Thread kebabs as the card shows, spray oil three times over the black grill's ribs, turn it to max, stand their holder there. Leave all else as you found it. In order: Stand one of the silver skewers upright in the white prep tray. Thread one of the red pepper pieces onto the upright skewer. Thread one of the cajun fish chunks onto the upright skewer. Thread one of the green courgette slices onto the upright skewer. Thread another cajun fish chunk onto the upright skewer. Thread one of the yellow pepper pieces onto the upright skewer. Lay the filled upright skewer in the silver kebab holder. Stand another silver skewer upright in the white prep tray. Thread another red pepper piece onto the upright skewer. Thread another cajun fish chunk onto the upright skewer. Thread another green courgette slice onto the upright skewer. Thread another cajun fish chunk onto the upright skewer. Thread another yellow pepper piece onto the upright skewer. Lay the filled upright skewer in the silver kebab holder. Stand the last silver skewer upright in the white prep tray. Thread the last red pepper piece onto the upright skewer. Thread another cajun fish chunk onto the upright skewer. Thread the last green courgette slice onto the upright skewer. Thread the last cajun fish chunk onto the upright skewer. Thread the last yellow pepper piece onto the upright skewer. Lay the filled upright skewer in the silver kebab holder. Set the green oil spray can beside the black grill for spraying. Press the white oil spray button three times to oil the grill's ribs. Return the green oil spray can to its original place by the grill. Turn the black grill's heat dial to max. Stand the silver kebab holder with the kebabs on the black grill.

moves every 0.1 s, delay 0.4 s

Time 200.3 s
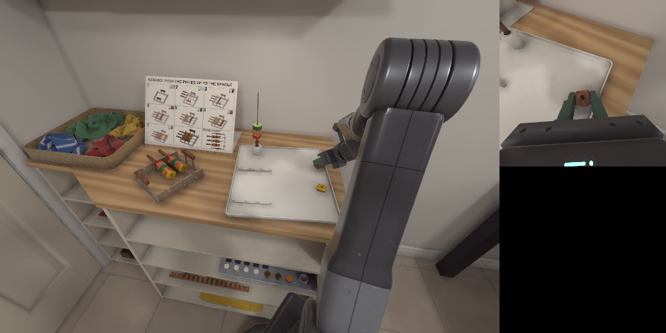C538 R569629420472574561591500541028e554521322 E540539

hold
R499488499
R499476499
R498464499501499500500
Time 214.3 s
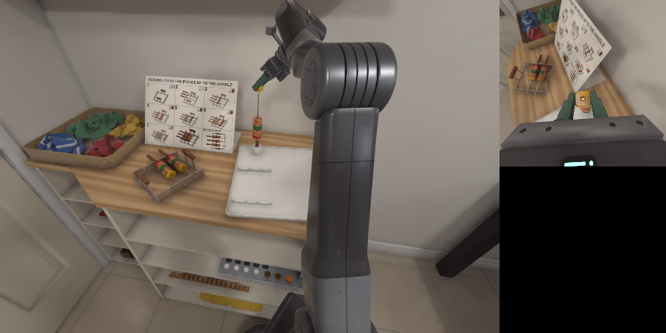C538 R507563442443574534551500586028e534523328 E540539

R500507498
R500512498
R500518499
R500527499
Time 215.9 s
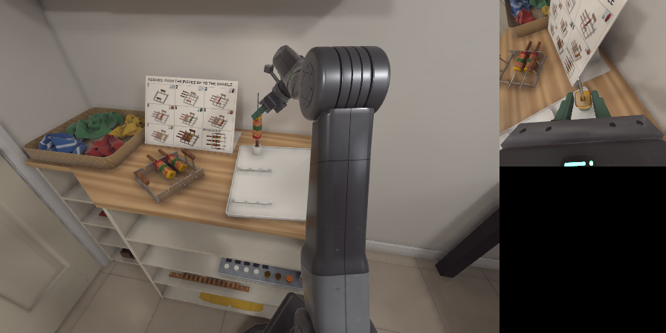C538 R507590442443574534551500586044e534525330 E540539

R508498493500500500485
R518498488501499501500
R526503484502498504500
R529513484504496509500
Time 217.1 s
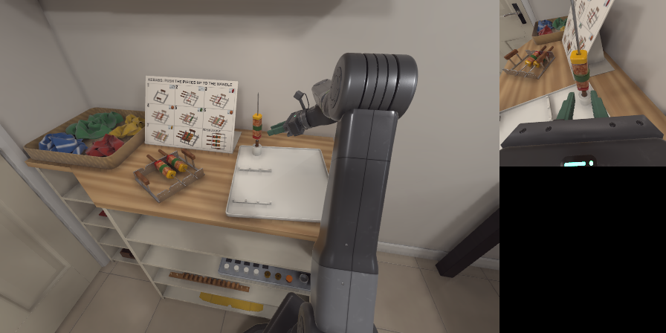C538 R521606435419548534540501592029e549529336 E540539

R496505500
R499500499
hold
hold
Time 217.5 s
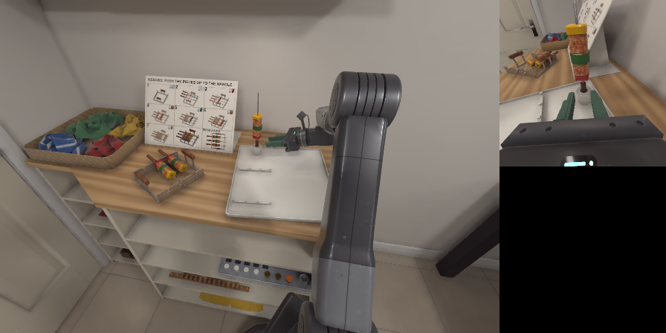C538 R519618437412534533535500594029e552538346 E540539

hold
hold
R493501501
R485503504
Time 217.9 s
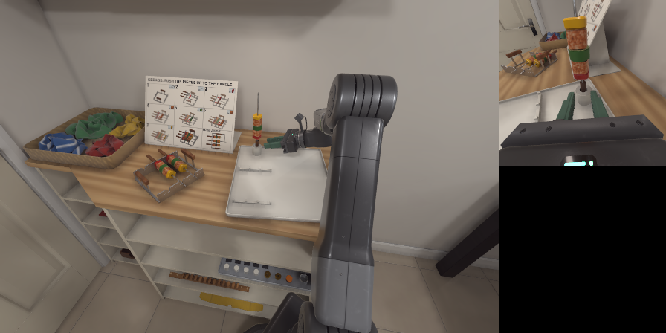C538 R518619437412534533535500594029e552539347 E540539

R481504506
R481503506
R484501505
R489499503
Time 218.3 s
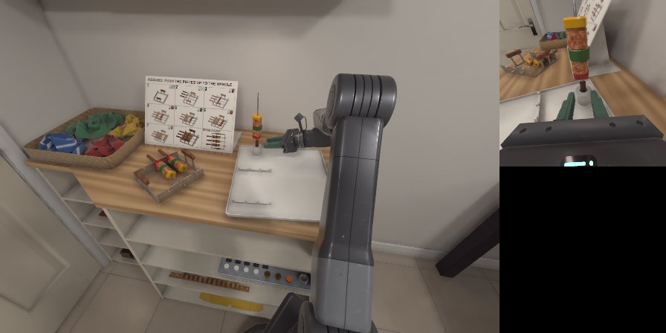C538 R516620438412534533535500594029e551539347 E540539

hold
R499499499
R500499499500499500470
hold
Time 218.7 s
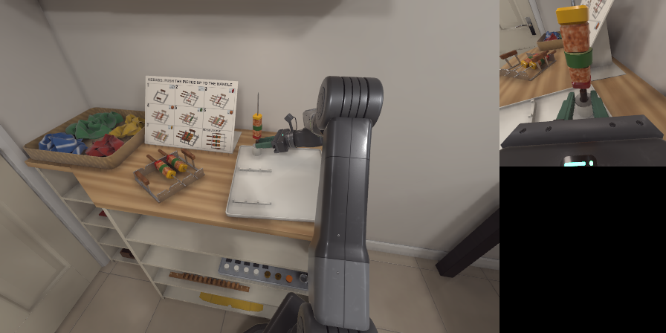C538 R508622441412535533535500594029e547540349 E540539

hold
hold
hold
hold
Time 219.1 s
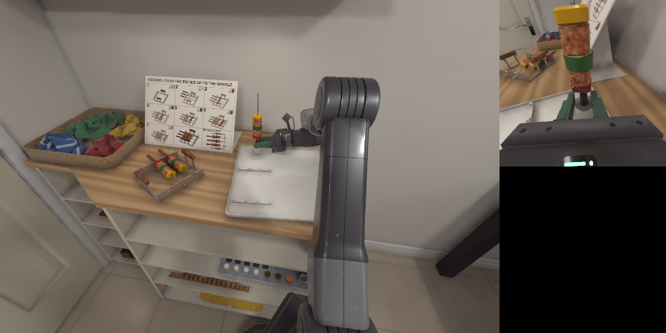C538 R507621441412535533535500594029e547541350 E540539

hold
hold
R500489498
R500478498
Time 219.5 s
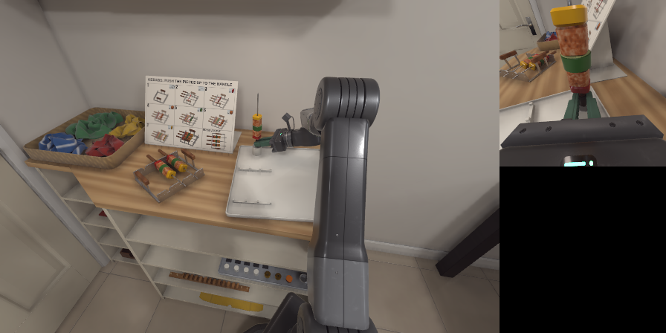C538 R507621441412535532534500594013e547541350 E540539

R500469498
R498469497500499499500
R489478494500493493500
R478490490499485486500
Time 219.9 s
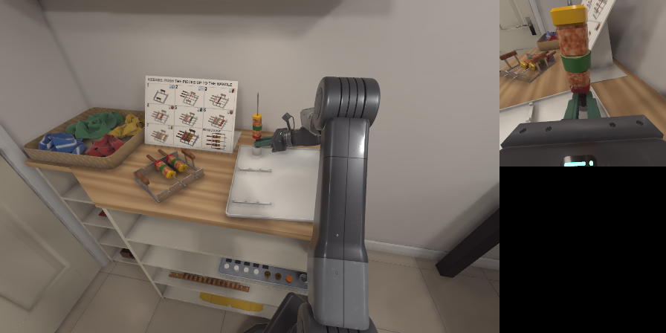C538 R507620441412535532535500594013e546540349 E540539

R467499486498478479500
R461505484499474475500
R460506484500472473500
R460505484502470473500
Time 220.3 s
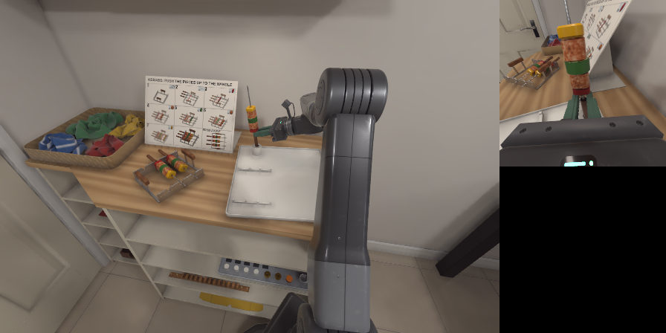C538 R505609440412539529530499595013e544535344 E540539

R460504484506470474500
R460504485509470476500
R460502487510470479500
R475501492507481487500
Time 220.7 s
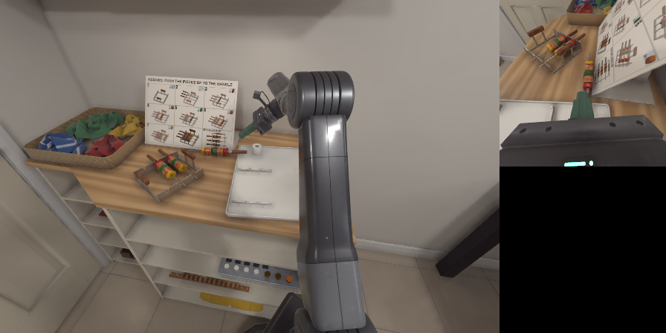C538 R489610434428569497492496600000e530538347 E540539

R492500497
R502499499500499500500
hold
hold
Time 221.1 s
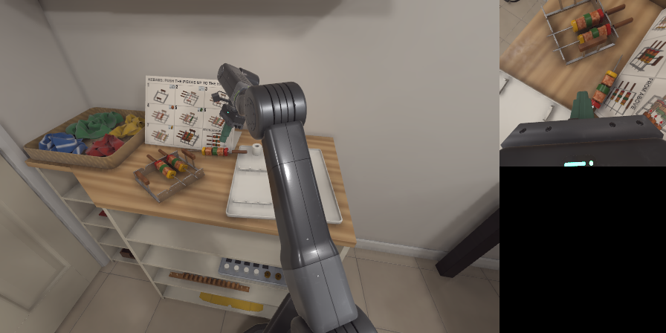C538 R472612428464591481446497584000e511544348 E540539

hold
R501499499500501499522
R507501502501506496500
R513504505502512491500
